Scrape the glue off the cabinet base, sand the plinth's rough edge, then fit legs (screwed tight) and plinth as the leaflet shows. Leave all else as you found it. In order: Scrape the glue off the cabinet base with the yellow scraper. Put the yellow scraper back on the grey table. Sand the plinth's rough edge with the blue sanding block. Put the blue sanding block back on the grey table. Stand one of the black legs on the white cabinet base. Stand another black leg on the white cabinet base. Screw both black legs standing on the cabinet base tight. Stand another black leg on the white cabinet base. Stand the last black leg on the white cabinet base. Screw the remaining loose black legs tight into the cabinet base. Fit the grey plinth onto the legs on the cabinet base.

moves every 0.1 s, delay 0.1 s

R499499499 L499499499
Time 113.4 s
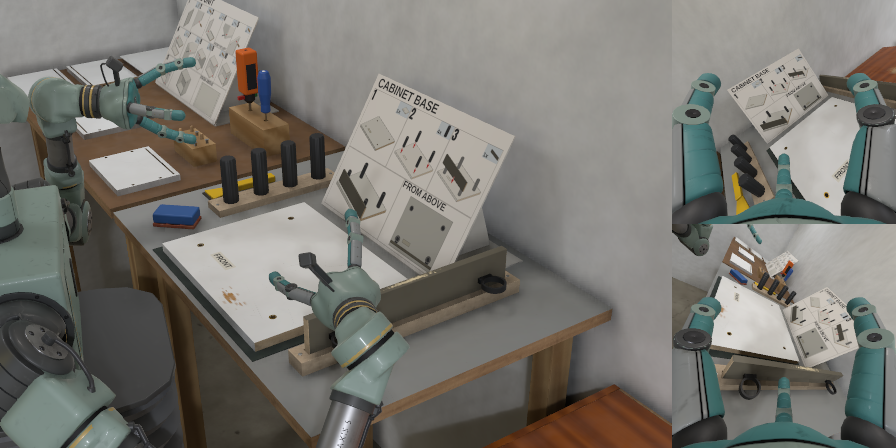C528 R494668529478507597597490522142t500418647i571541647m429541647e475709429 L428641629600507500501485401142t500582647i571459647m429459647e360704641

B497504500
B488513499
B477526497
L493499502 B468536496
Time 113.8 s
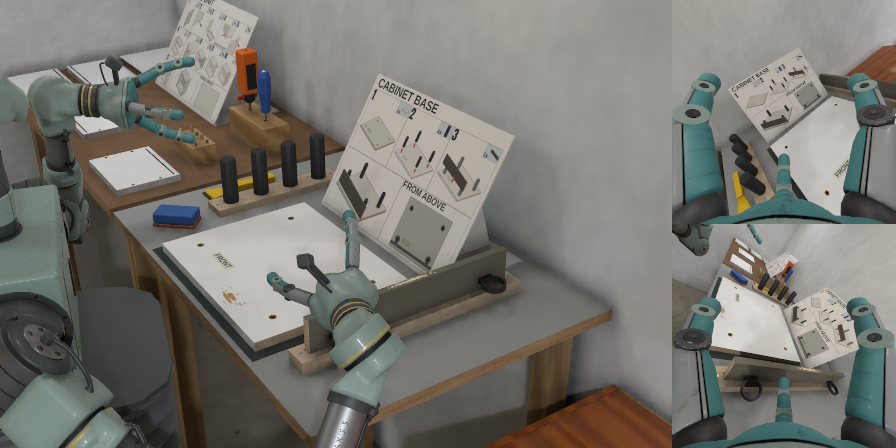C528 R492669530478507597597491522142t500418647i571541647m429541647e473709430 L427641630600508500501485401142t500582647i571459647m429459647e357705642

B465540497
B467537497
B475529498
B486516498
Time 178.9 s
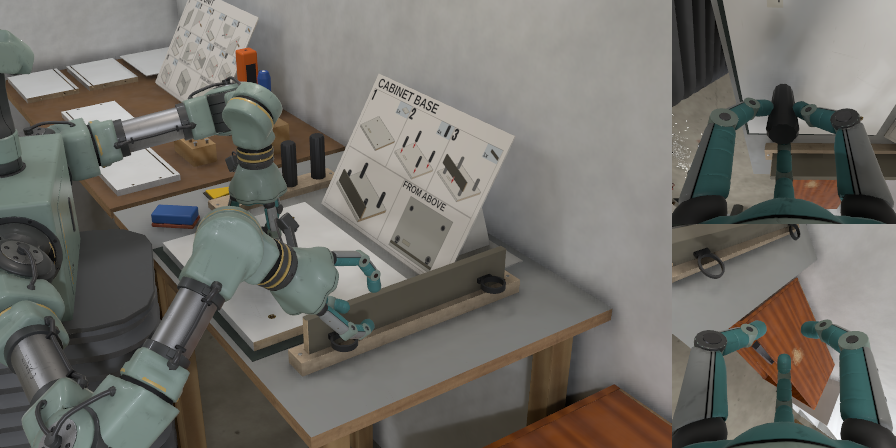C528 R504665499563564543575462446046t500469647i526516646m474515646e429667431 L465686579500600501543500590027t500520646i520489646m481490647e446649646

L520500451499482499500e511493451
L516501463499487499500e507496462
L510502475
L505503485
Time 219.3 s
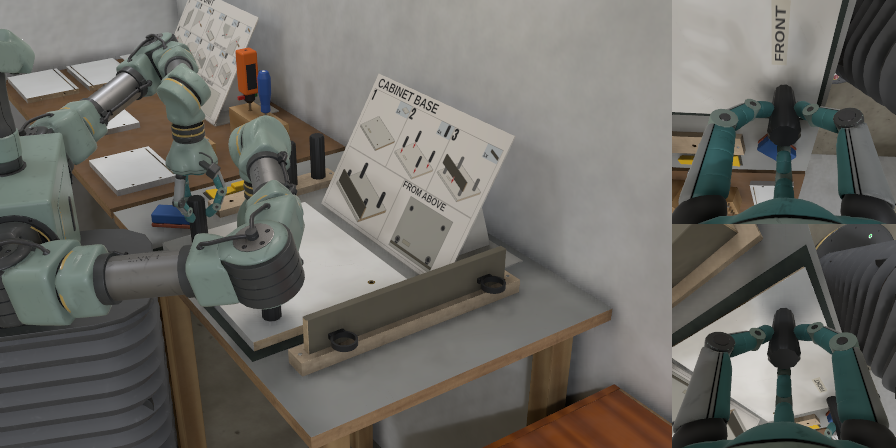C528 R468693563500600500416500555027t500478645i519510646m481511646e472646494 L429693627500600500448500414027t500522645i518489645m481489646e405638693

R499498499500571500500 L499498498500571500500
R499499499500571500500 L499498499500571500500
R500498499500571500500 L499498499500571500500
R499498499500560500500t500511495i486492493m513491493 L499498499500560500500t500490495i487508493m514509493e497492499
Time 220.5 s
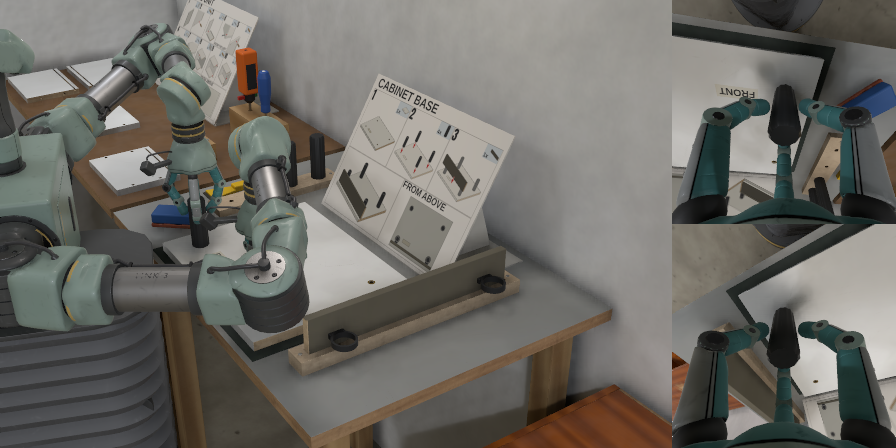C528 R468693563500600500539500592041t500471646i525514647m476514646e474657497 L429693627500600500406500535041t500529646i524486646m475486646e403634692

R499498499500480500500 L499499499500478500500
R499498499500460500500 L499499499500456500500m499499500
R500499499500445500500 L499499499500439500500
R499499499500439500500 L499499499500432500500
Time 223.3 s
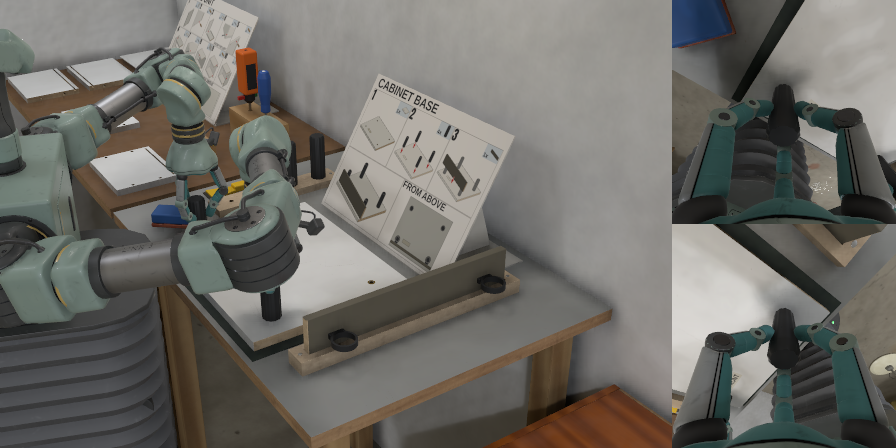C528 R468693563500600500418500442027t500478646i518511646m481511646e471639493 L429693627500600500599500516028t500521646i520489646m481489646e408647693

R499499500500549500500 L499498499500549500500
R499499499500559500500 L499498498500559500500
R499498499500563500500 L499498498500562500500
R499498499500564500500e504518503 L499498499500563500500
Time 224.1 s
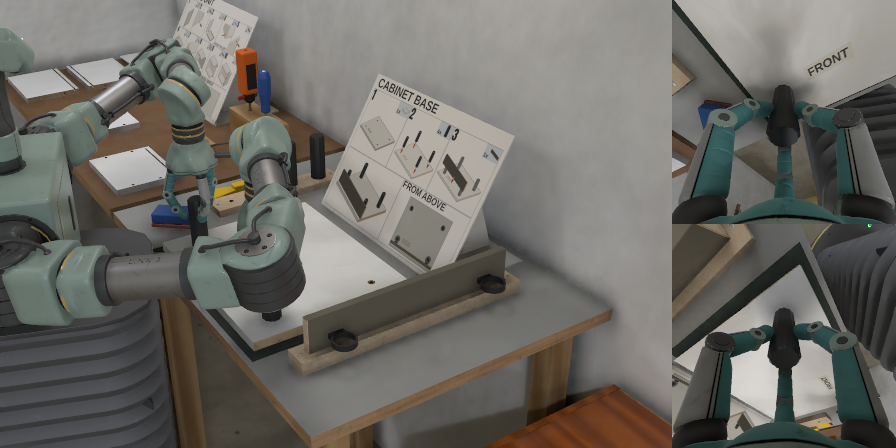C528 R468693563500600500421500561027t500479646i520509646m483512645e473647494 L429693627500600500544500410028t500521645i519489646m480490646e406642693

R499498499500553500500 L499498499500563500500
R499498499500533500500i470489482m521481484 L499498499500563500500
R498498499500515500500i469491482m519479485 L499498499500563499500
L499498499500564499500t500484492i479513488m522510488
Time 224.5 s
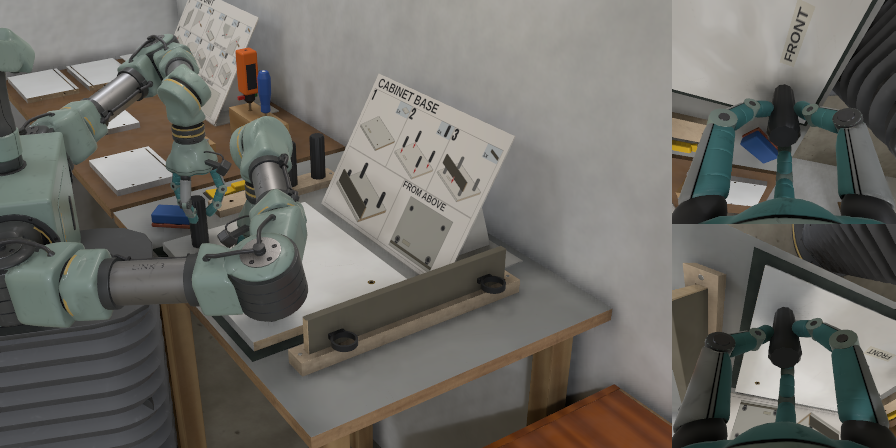C528 R468693563500600500464500593027t500479646i522506646m486514645e473651495 L429693627500600500474500404028t500521646i519489646m480490646e405639693

Ri467493482m517478485 L500498499500564499500t500485493i481512489m520509489
L500498499500564500500t500486494i482512490m519508490
Ri467494482m517476485 L500498499500552500500t500484492i481514488m523509488
L499498499500533500500t500481490i480517486m527509485
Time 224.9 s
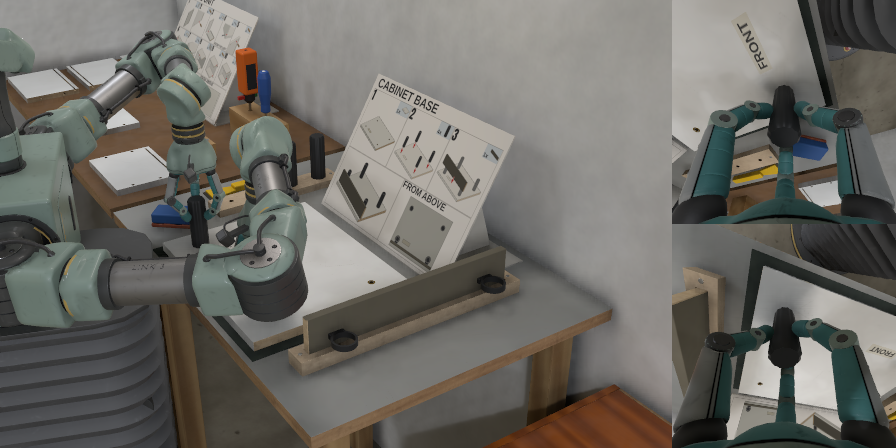C528 R468693563500600500466500594027t500479646i522506646m485515645e473651496 L429693627500600499416500446028t500522646i516487645m478492646e405637693

Ri466495482m516475485 Lt500479489i479521484m531508483
L499498499i481522484m531506483
Rt501520489i465496481m516474484 Li482523484m532505483
Li482524484
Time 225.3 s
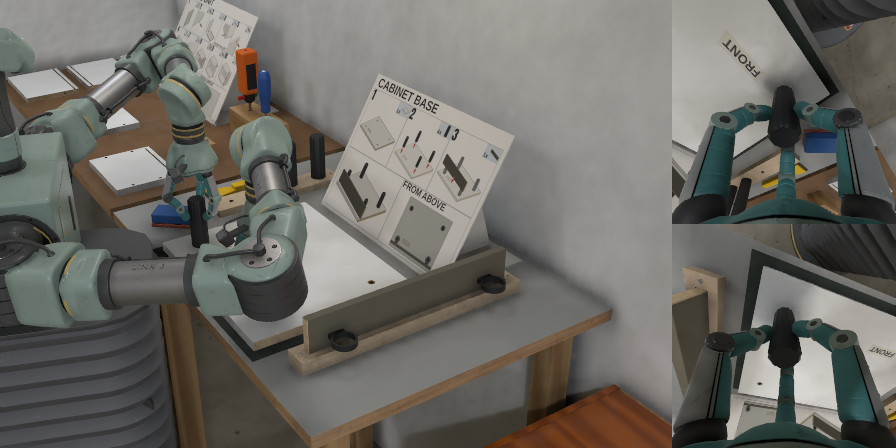C528 R468693563500600500466500594027t500479646i522506646m485514645e473651496 L429694627500600499407499463027t500521645i515485645m478494645e404637693

Rt501516492i473494486m515481488 Lt500484493i483516489m524507488
Rt500506498i491498497m505493497 Lt500494498i495507497m509501497
R499497498t500499500i501500500m500501500 L499497499t500501500i500499500m499500500
Rt500498500i502501500m498501500 Lt500502500i502499500m498499500
R499497499t500497500i502502500m497501500 L499497499t500503500i503499500m498498500
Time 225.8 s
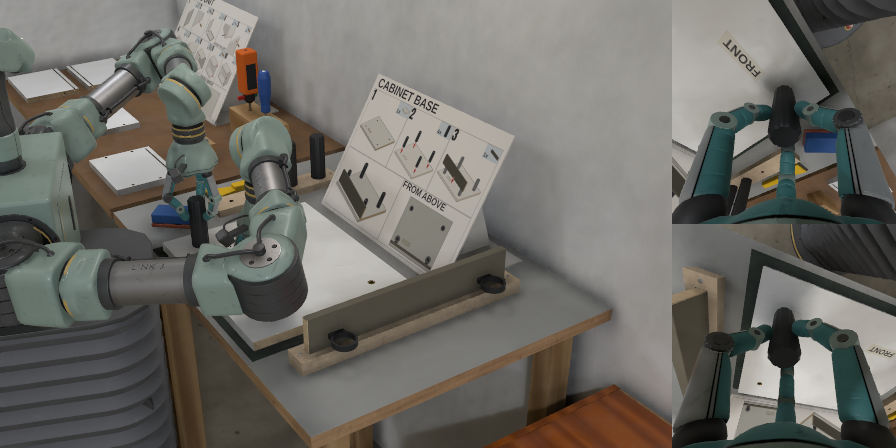C528 R468693563500600500466500594030t500477646i523506646m484515645e473651496 L429693627500600499407500463030t500522646i516485646m477494646e404637693

R499497499t500496500i503503500m497501500 L499497499t500503500i503499500m497498500
R499494499t500494500i504506500m492501500 L499495499t500506500i507499500m497495500
R499483499i503506501m493500501 L499485499i507500501m498494501
R500470498500499499500t500497501i501505501m494499501 L500473500i506501501m499494501
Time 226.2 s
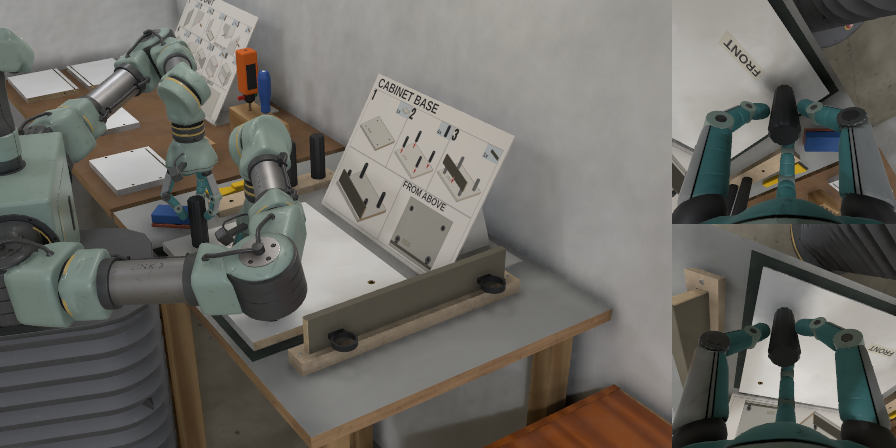C528 R468692563500600500467500594038t500472646i526509646m480517646e473651495 L429693627500600499407500464038t500527646i520483646m474491646e404636693

R502459494500495497500 L502460504501497500500i504501501e491477496
R505457487501491495500i500502500 L504456509501492500500e486476498
R509466480502485493500m499500500 L509465518500485500500m500499500e483484501
R513478475502481491500m499500500 L513480525500480500500t500501501i501500500
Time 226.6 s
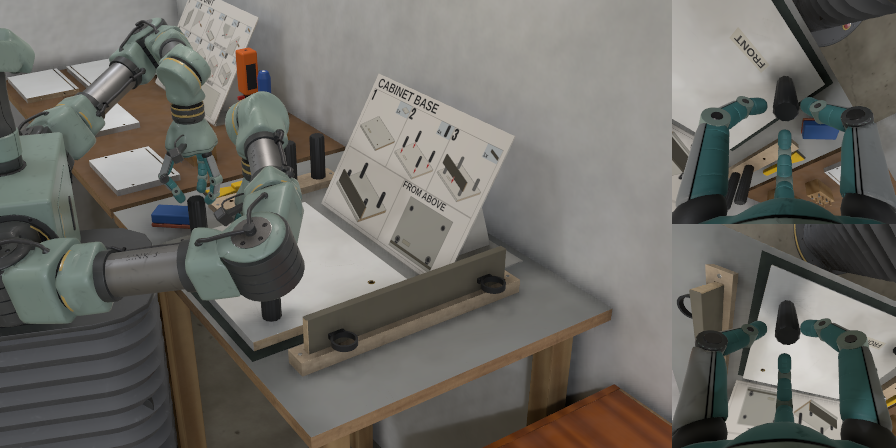C528 R469681562502600500462501593045t500469647i527514647m474516647e472642494 L430682629500600500408500461044t500530646i526484647m473486647e401630692

R515488472502478489500 L516492531500477500500m500499500
R515492472502478489500 L517498533501476500500
R515494471502478489500 L517499533501475500500
R514494471502478489500 L517499532501475500500
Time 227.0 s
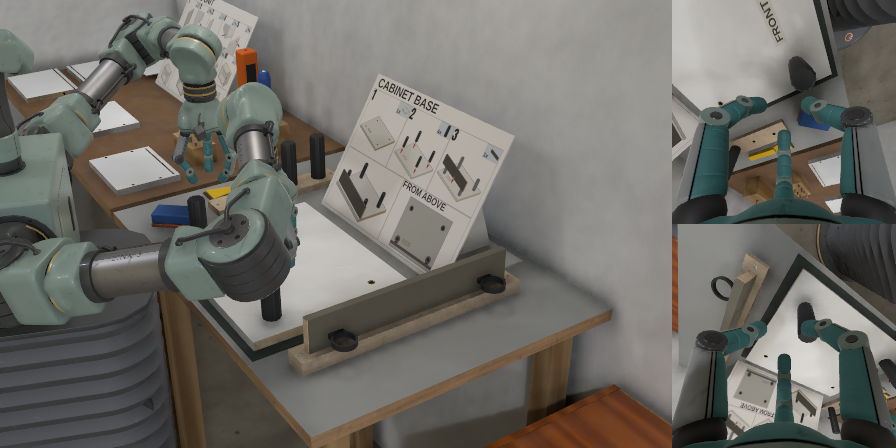C528 R473675553513599504442504581046t500469647i527515647m474516647e468637484 L435677638500600499420499440046t500531647i526484647m473485647e395629695

R515494471501478488500 L517498532501475500500
R515494471502478488500 L516498532501475500500
R515494471502478488500 L517498533501475499500
R515494471502478489500 L517499533500475499500
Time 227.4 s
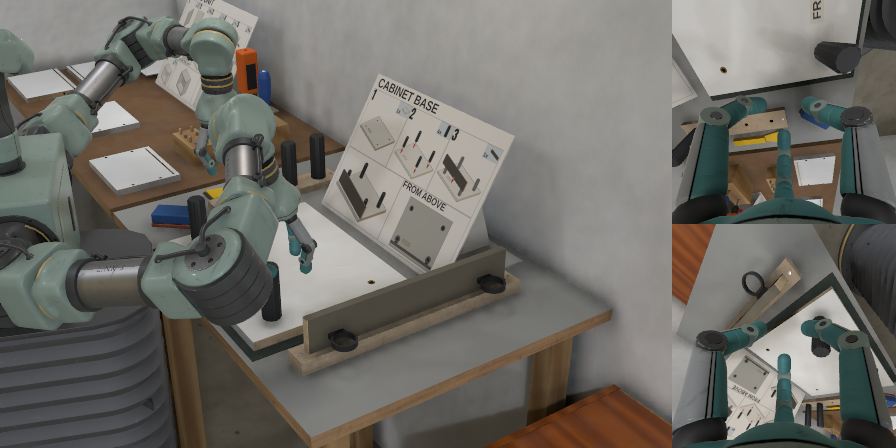C528 R479674544524596511424512564046t500469647i527515647m474516647e463637470 L441677649499600500441499419046t500531647i527484647m473485647e392631697

R515494471502477489500 L517499533500475499500
R515494472501478488500 L516499532500475500500
R515494472500479487500 L516499533501475500500
R514495472498480486500 L516499532501476500500
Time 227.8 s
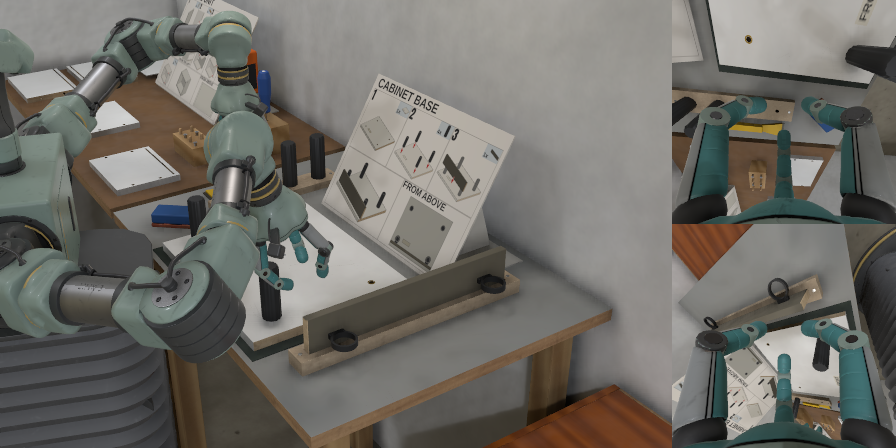C528 R484672534533592520412522543046t500469647i527515647m474516647e455640457 L448677660500600499467499406046t500531647i527484647m473485647e390633698

R515495472496481485500 L517499533501476500500
R515495472495481484500 L517499533501476500500
R515494472494482483500 L517499533501475500500
R515494472494482483500 L517499533501475500500
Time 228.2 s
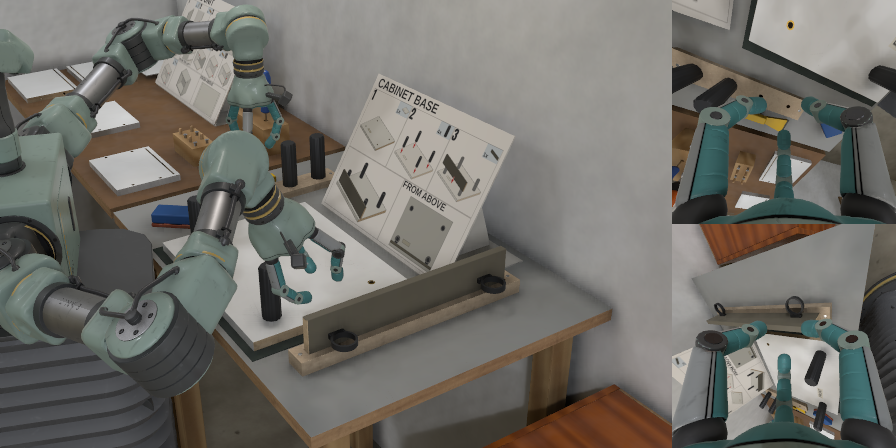C528 R489670525542587525410538521046t500469647i527515647m474516647e448643447 L454677671499600500495500400046t500531647i527484647m473485647e391633698

R515494472494482483500 L517498532501475499500
R515494472495482484500 L517499533501475499500
R515494471495482484500 L516499533501475499500
R515494471495482483500 L516499533500476500500
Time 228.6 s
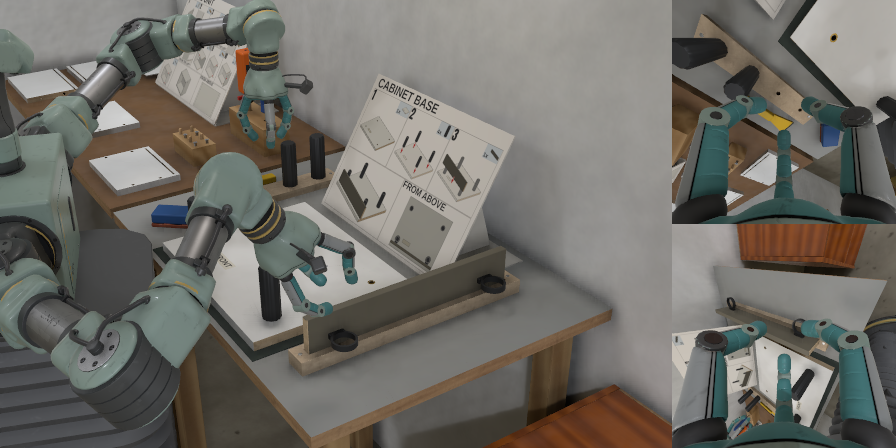C528 R495669516553580529417555498046t500469647i527515647m474516647e439647438 L461677682500600500524500403046t500531647i527484647m473485647e393633697

R515495471495482483500 L516499532500476500500
R515495472495482483500 L515500529500478500500
R515494472495482483500 L510505521501484499500
R514494473495483484500 L505509512501491499500
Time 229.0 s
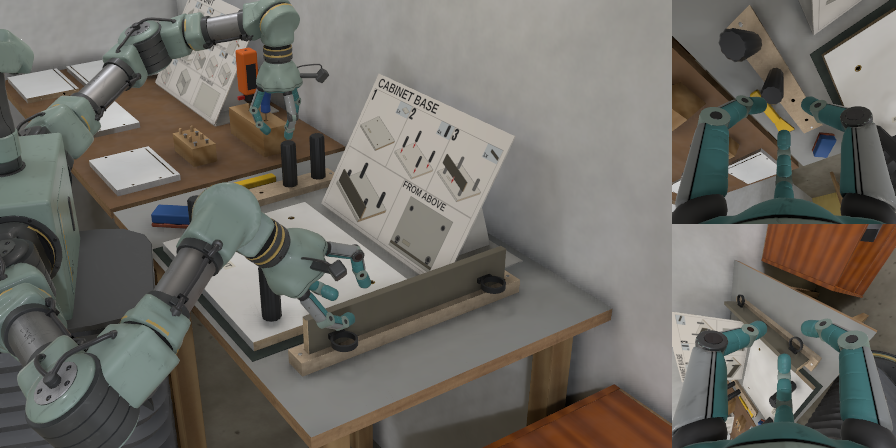C528 R500667506560571536431569478046t500469647i527515647m474516647e429652431 L467677693499600500551500414046t500531647i527484647m473485647e398633695

R509495481496488489500 L501508505
hold
R501498497499498498500
hold
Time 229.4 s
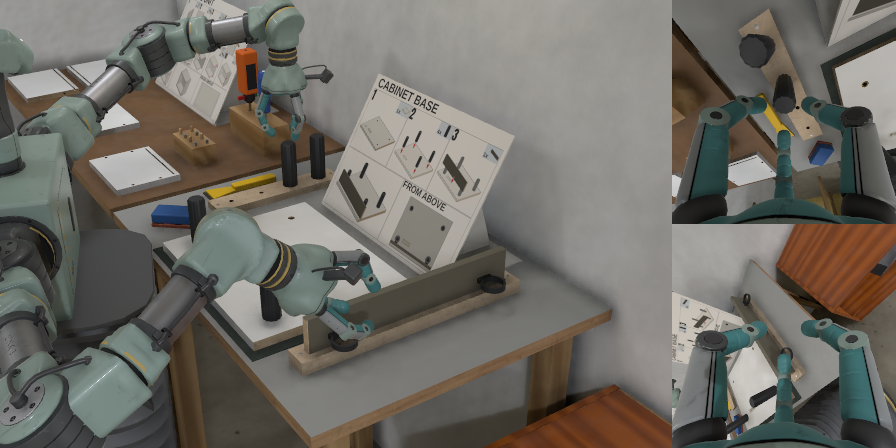C528 R504665499564565542446576465046t500469647i527515647m474516647e422655427 L468680696500600500557500418046t500531647i527484647m473485647e399635695

hold
hold
R498499500
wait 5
R499499501 L499499500
hold
hold
hold
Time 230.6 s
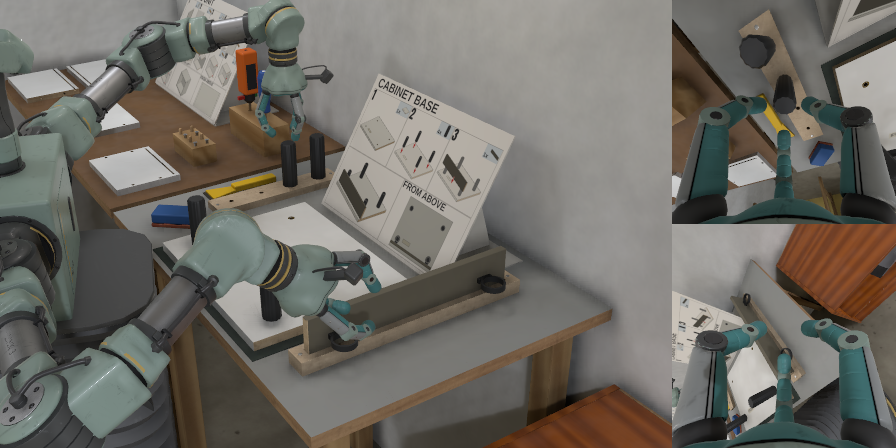C528 R504666499564564542446576464046t500469647i527515647m474516647e422655427 L468680696500600500557500418046t500531647i527484647m473485647e399635695

L499508500
L499516499
L499524499
L499525499499500500500
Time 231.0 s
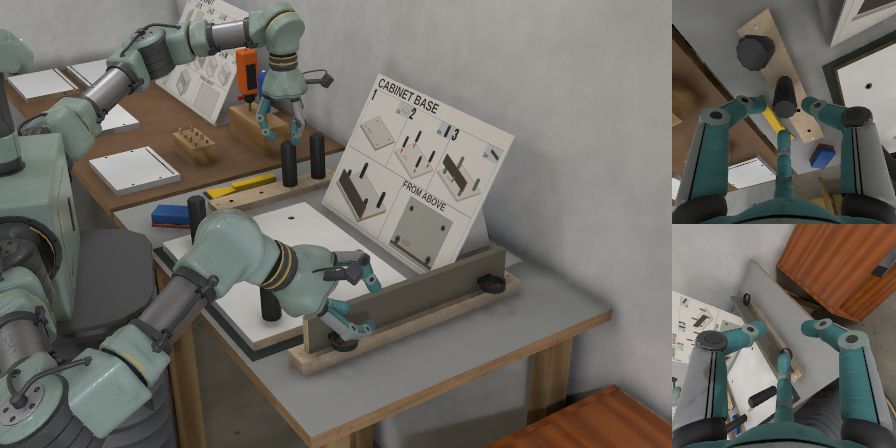C528 R504666499564564542446576464046t500469647i527515647m474516647e422655427 L468684696500600500557500418046t500531647i527484647m473485647e399636695

L499525500
L498523500t500495500i496503500m504502500
L498516500t500487500i490507500m510506500
L499508500t500487500i489506500m510506500
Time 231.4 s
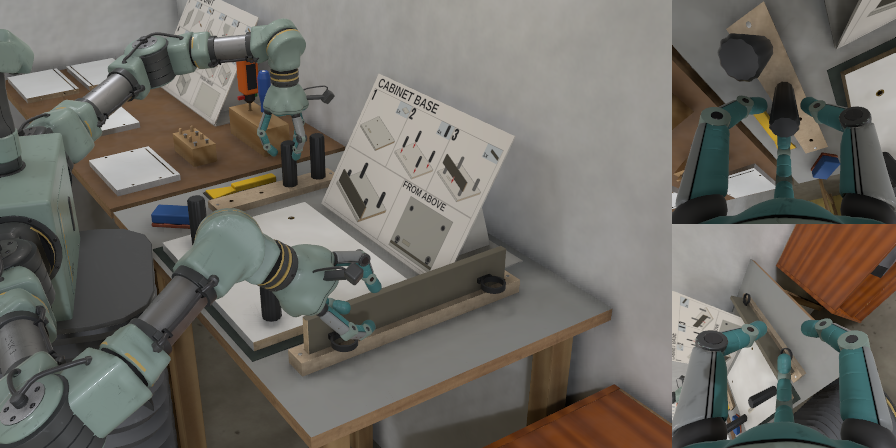C528 R504666499564564542446576464046t500469647i527515647m474516647e422655427 L468692696500600500557500418041t500529647i525485647m475485647e399641697

L499502499t500494500i490506500m510506500
Lt500495497i494503497m505503497
L499501500t500486492i483510490m516509490
Lt500477488i474515482m525515483
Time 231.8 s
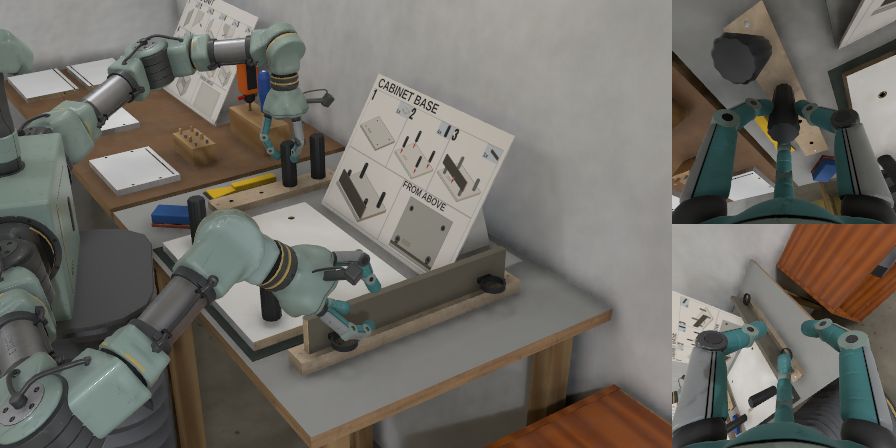C528 R504666499564564542446576464046t500469647i527515647m474516647e422655427 L468693696500600500557500418029t500522647i520489648m480488647e398642697

Lt500476488i472516481m528516482
Lt500476487m528516482
L499494499
L499484498t500477488m528517482
L504477487500498500500
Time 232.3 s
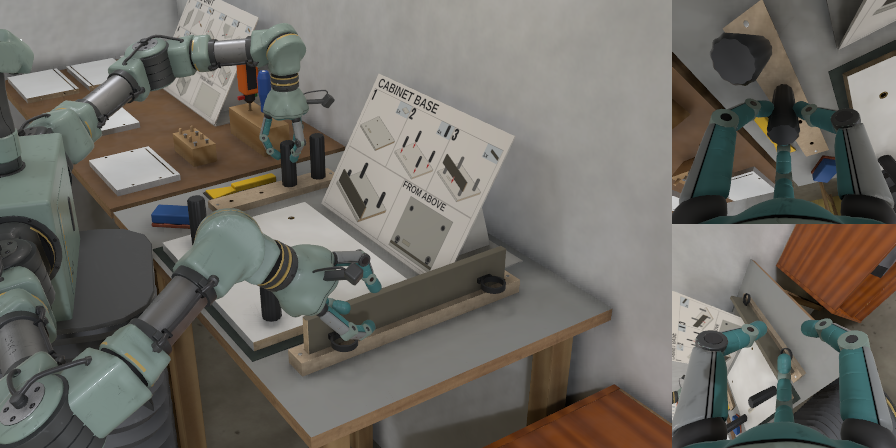C528 R504666499564564542446576464046t500469647i527515647m474516647e422655427 L469693696500600500557500418027t500520646i519489646m481488646e398643697

L511476469500494500500
L519481451500489500500
L523488439500484500500
L525494434500481500500
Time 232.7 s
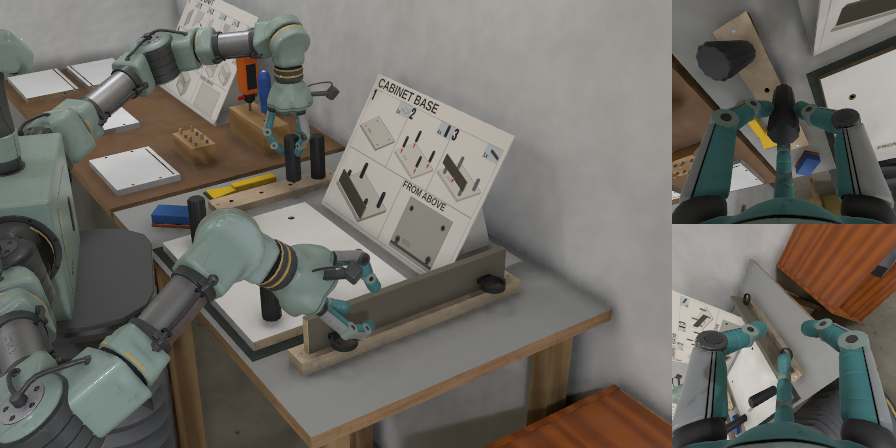C528 R504666500564564542446576464046t500469647i527515647m474516647e422655427 L472686685500600500563500423027t500521646i519489646m481488646e402639694

L526497433500478500500
L526498433500477500500
L526499433500476500500
L525499433500476500500
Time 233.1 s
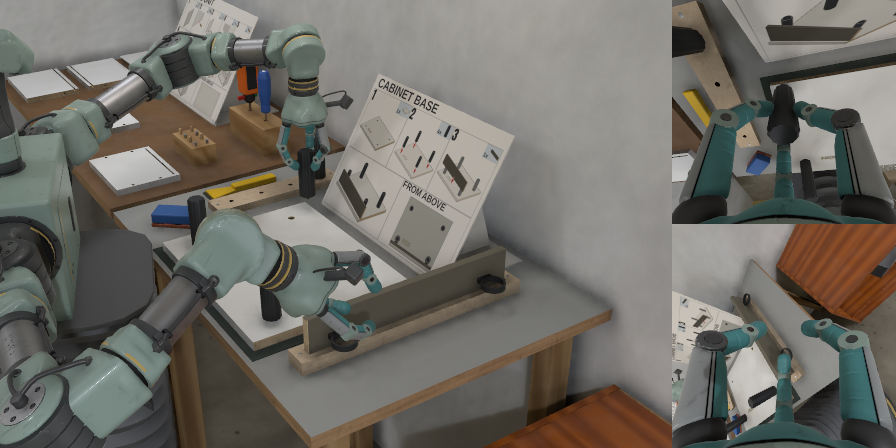C528 R504666499564564542446576464046t500469647i527515647m474516647e422655427 L481686662500600500581500441027t500521646i519489646m481488646e414638687

L525499433500476500500
L525499434500476499500
L526499434500476499500e541508457
L526499434500476499500
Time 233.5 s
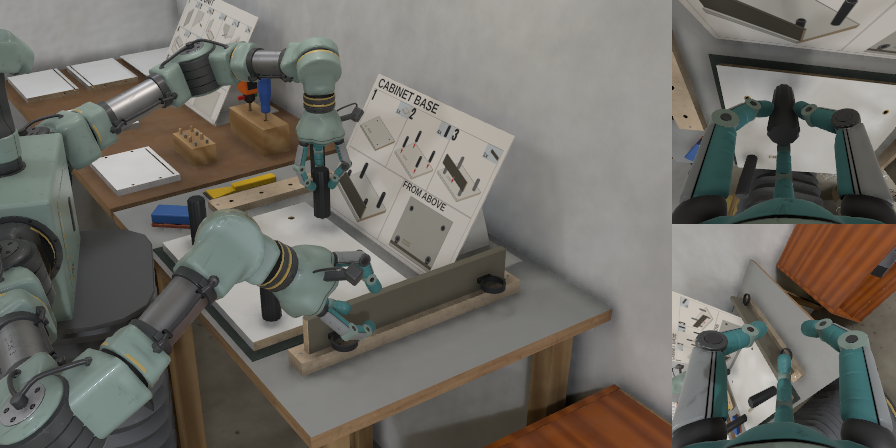C528 R504666499564564542446576464046t500469647i527515647m474516647e422655427 L489686639499600500594501465027t500521646i519489646m481488646e427638675

L526499434499476500500
L525500434499477500500
L525499434499477500500
L525499434500476499500
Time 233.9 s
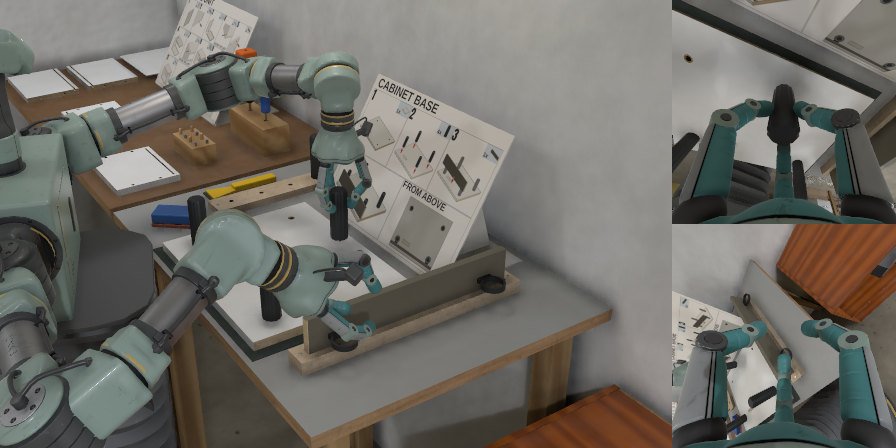C528 R504666499564564542446576464046t500469647i527515647m474516647e422655427 L497686617499600500600501492027t500521646i519489646m481488646e439640658

L525499434500476499500
L523499438500478499500
L520499446500481499500
L515500459500486499500
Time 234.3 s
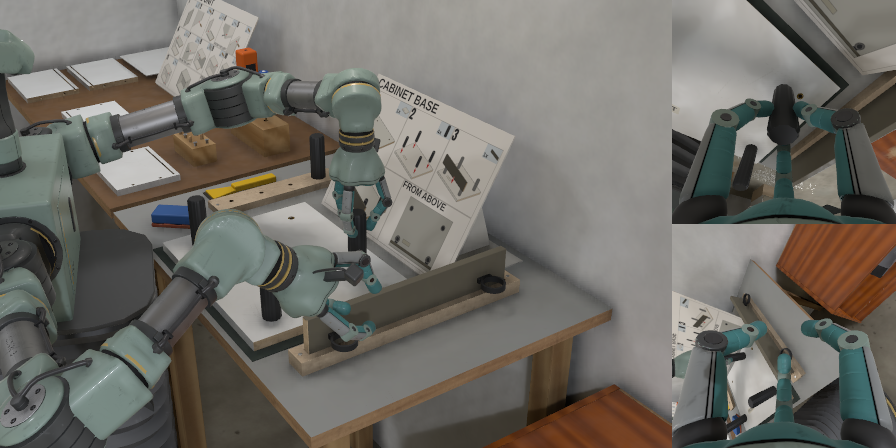C528 R504666499564564542446576464046t500469647i527515647m474516647e422655427 L506686594499600500598501519027t500521646i519489646m481489646e448640636

L510502472
L505503484500496500500
L501502493500499500500
hold
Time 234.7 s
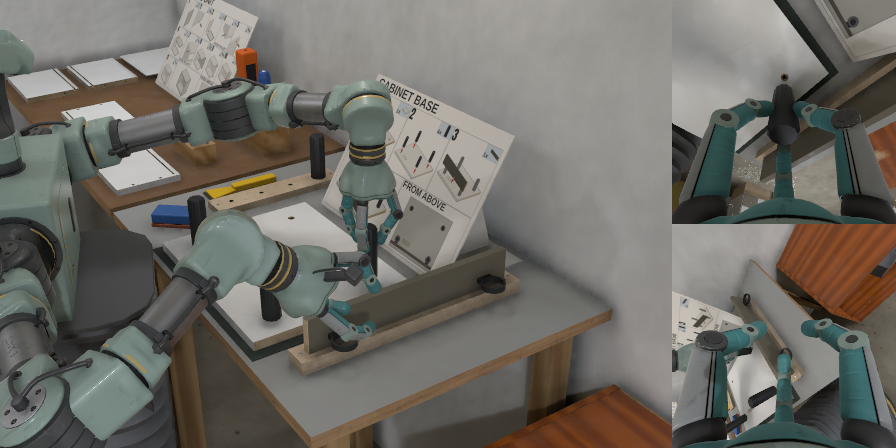C528 R504666499564564542446576464046t500469647i527515647m474516647e422655427 L509687584499600500596501529027t500521646i519489646m481489646e450641622

hold
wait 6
L498499502
hold
hold
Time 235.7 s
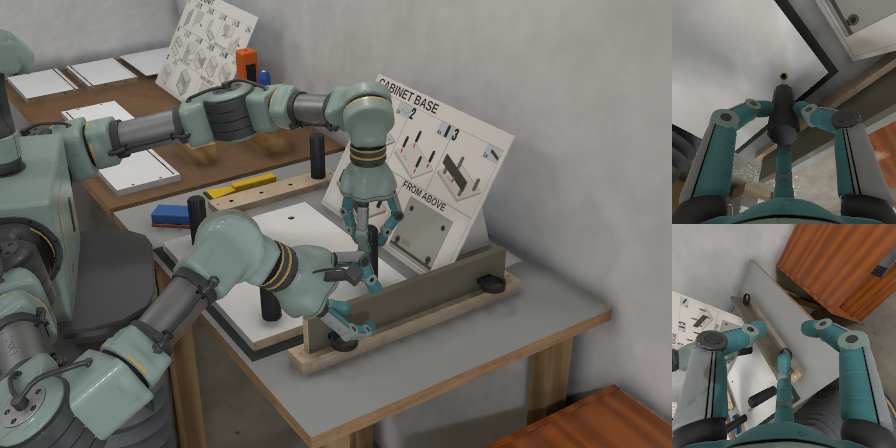C528 R504666499564564542446576464046t500469647i527515647m474516647e422655427 L509687584500600500596500529027t500521646i519489646m481489646e450641621

hold
L499500507
L500501512
L501503516
L500504515
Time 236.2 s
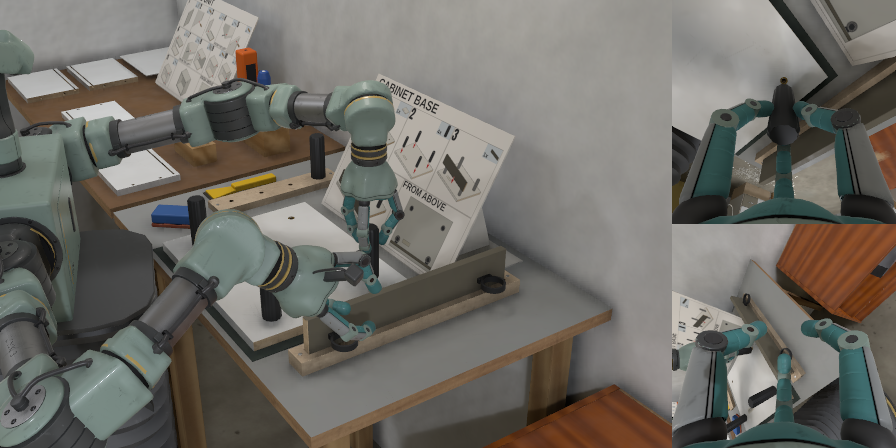C528 R504666499564564543446576464046t500469647i527515647m474516647e422655427 L510688586500600500596500529027t500521646i519489646m481489646e450641622

L500504511
L499504507
L498503503
L498503501i472517481m527518481
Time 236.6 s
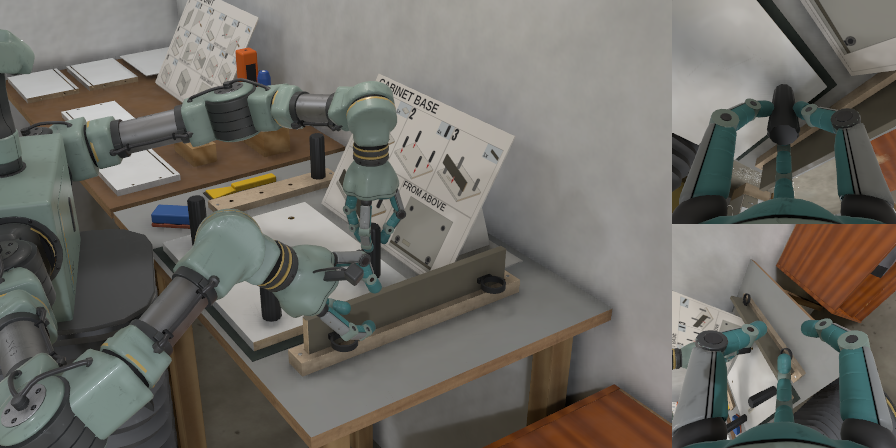C528 R504666499564564542446576464046t500469647i527515647m474516647e422655427 L511690590500600500596500529027t500521646i519489646m481489646e450642624

L498503500
L498503500
L497503500
L497503500
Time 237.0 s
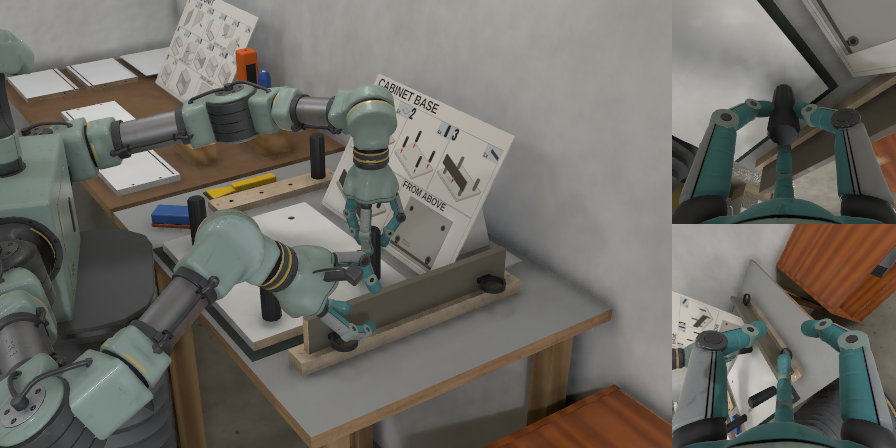C528 R504666499564564542446576464046t500469647i527515647m474516647e422655427 L511691590499600500596500529027t500521646i518489646m480489646e450643625

hold
hold
hold
L497501501500522500500
L497501501500545500500
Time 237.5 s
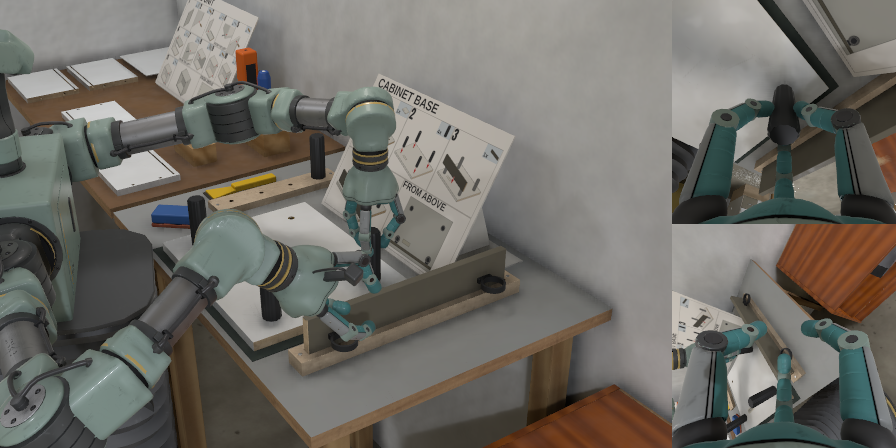C528 R504666499564564542446576464046t500469647i527515647m474516647e422655427 L510691590500600500596500529027t500521646i518489646m480489646e450644625

L497501501500563500500e500500498
L497501501500568500500
L497501501500569501500
L497501501500570501500
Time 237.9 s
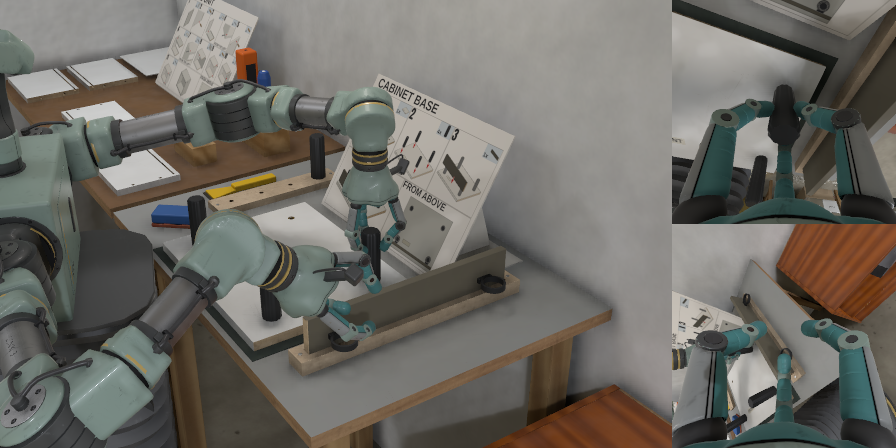C528 R504666499564564542446576464046t500469647i527515647m474516647e422655427 L510692590500600500596500471027t500521646i518489646m480490646e450643626

L497501501500570501500
L497501501500567500500t500482492i479513488m522513488
L497501502500550500500t500494498i492505497m508505497
L497501502500530500500t500501500i500499500m499500500
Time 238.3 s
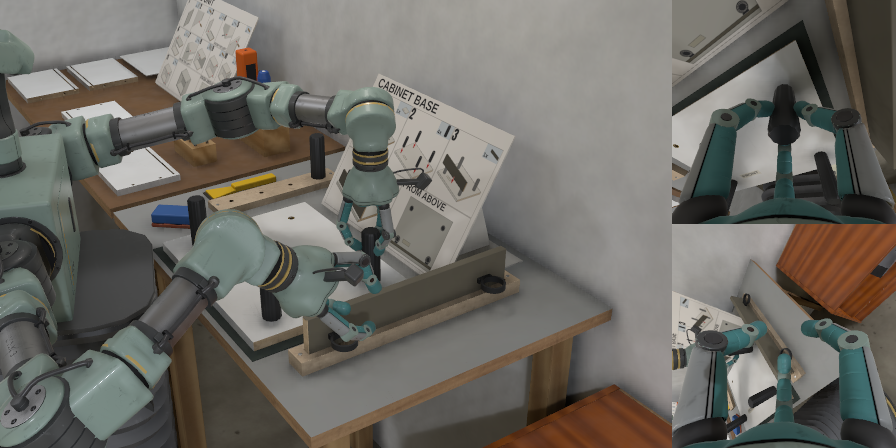C528 R504666499564564542446576464046t500469647i527515647m474516647e422655427 L510692589500600500547500412027t500521646i518490646m480490646e450640625

Lt500502500i501499500m498499500
Lt500502500i502498500m497498500
Lt500503500i503498500m497498500
Lt500507499i507496499m495496500
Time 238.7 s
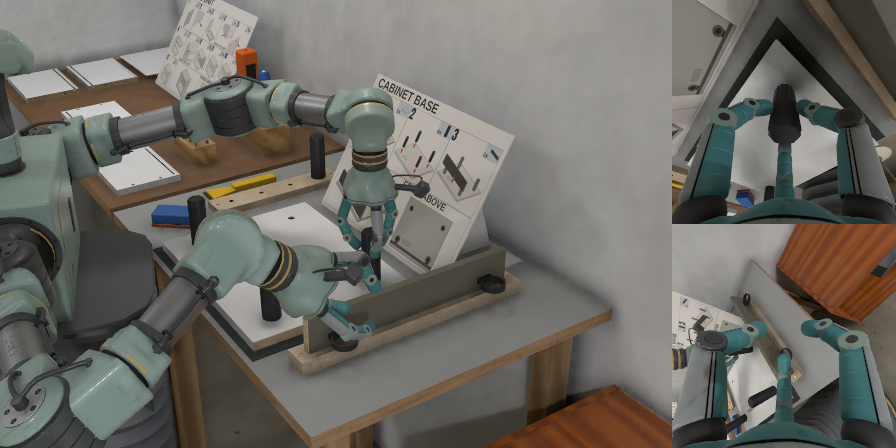C528 R504666499564564542446576464046t500469647i527515647m474516647e422655427 L510692590500600500522500403033t500525647i521488647m478489646e449640626

Lt500507499i506497500
Lt500504499
Lt500501500
R498498501494493495500 L498492500
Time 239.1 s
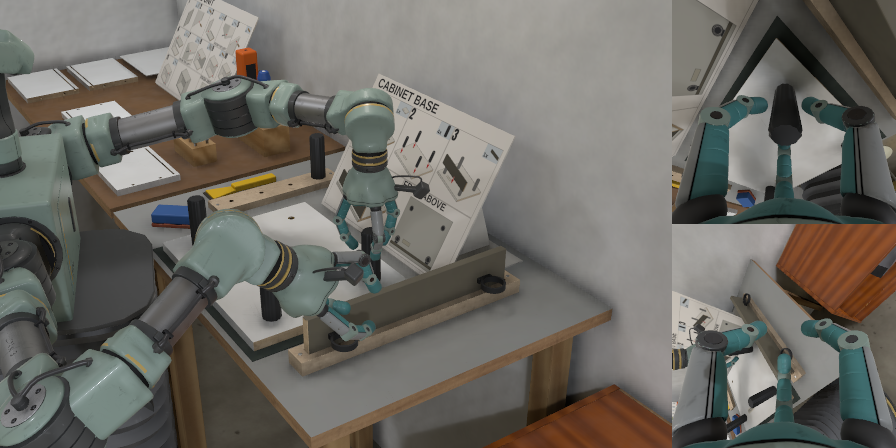C528 R504666499564564543446576464046t500469647i527515647m474516647e422655427 L510692590500600500522500403045t500532646i526485646m474485646e449640626

R498498501482481487500 L498480500
R498498501470469478500 L496466504500498500500
R499498501464463474500 L493456511500494500500
R499498501462461472500 L489460521500488500500
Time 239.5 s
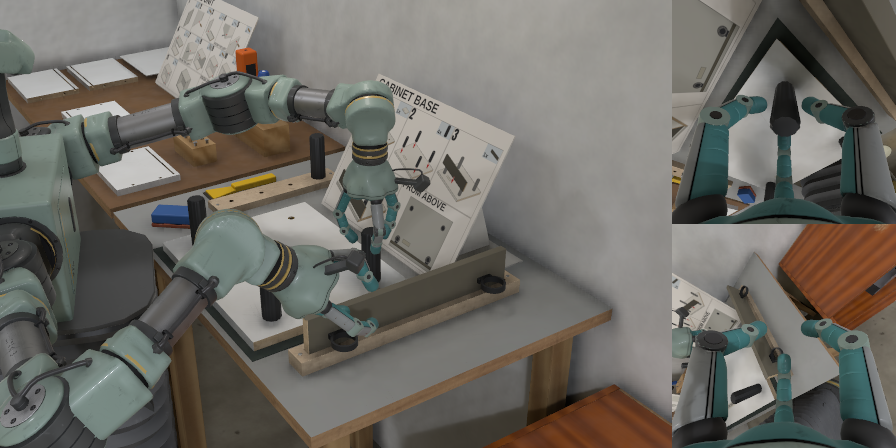C528 R504666499563564543463574444046t500469647i527515647m474516647e422655427 L510687590500600500523500403046t500532646i527485647m473485646e449637624

R499498501462460472500 L486473532500482500500
R499498501462460472500 L483488540500478500500e491498540
R499498501461460472500 L482497544499476500500
R499498501461461472500 L481499544499475500500
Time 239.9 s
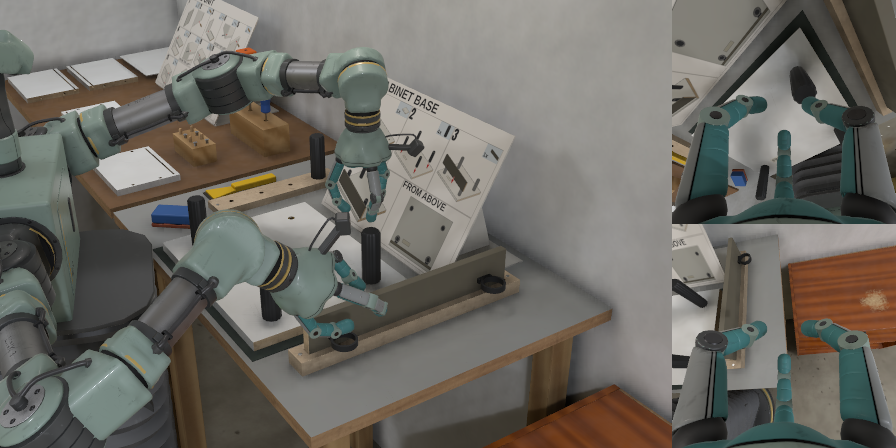C528 R504666499564564543516544411046t500469647i527515647m474516647e422654427 L507677599500600500539500408046t500532646i527485647m473485646e446631632

R498499501461461472500 L481500544500475500500
R498499500468467477500 L481499543500475500500
R498499500480479486500 L481499543500475500500
L481499543500475500500
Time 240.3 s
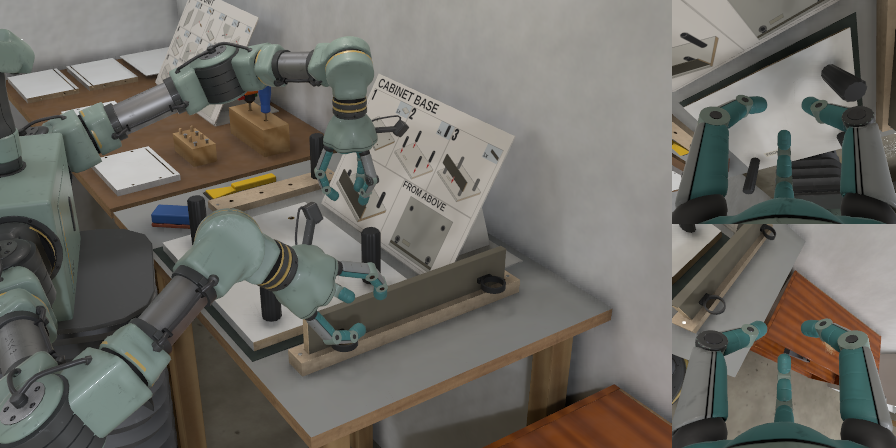C528 R504666499564564542560492421046t500469647i527515647m474516647e422654427 L502677613500600500564500423046t500532646i527485647m473485646e441632648

L481499544500475500500
L482500544500475500500
L482499543500475500500
L482499543500475501500
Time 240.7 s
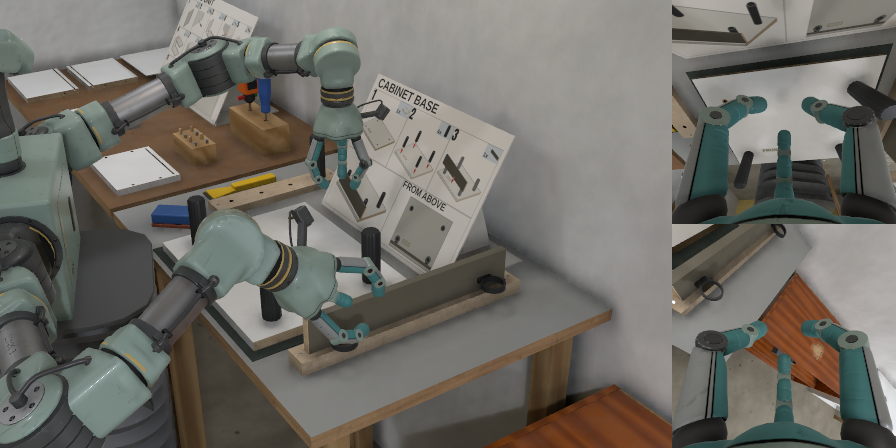C528 R504666499563565543566483427046t500469647i527515647m474516647e422654427 L497677628501600500584499445046t500532646i527485647m473485646e435633661

L481499543500475501500
L481499544500475500500
L481499544500475500500
L482499544500475500500
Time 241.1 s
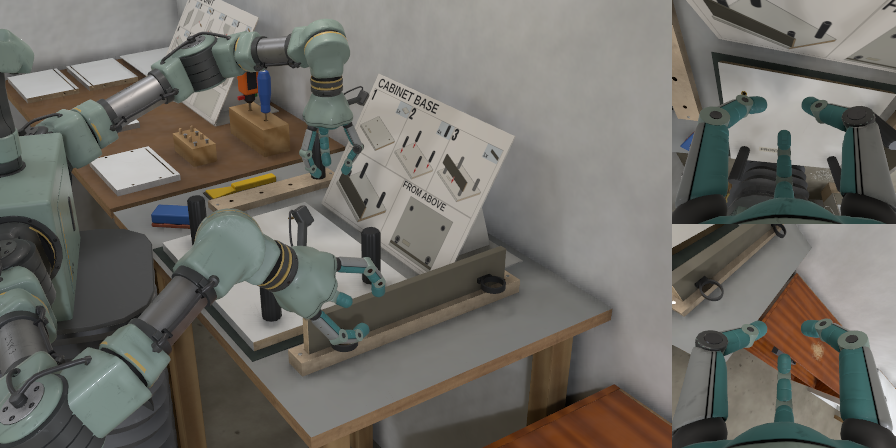C528 R504666499563565543566484427046t500469647i527515647m474516647e422654427 L491677643500600500596500472046t500532646i527485647m473485646e428634671

L483499543500475500500e482507520
L484499543500475500500e482508519
L485499544500475500500
L486499545500475500500
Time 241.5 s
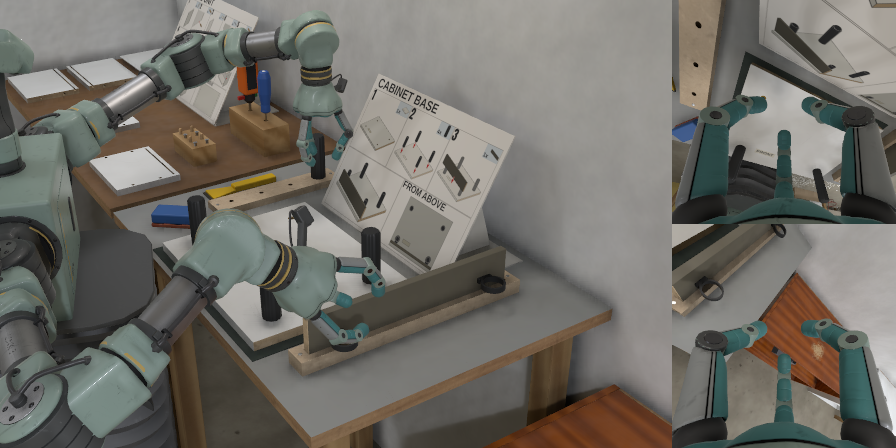C528 R504666499563565543566484427046t500469647i527515647m474516647e422654427 L486677657500600500600500501046t500532646i527485647m473485646e421636680

L488500545500475500500
L490499545500475500500
L492499545500475500500
L494499546500475500500
